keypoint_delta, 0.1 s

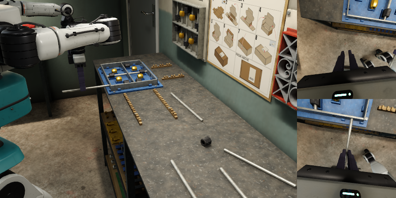R -314 522 1220, 0 100 0, 29 0 -96, 9. L -410 470 1465, -1 100 0, 54 0 -84, 17. Base. Camera 552, -1 43 90, 100 2 0

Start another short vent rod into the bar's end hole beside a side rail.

R509499503501500495499500504 L500500500 B500500500
